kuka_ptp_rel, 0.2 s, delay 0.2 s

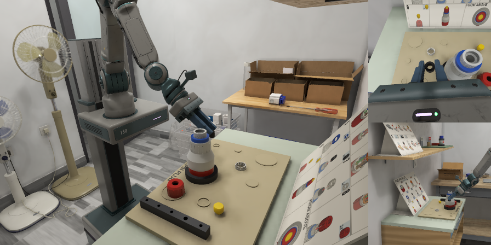R joints 21 24 9 122 117 20 39, 627 -58 122, 72 19 -66, 26 -97 1, 23. Torso joints 534. Camera 980 -553 394, -63 68 -38, 75 66 -6

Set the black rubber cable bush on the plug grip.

PTP_REL {A1 0.46, A2 -1.68, A3 -2.18, A4 -3.84, A5 -16.41, A6 0.94, A7 17.93}
GRIP(15.0)
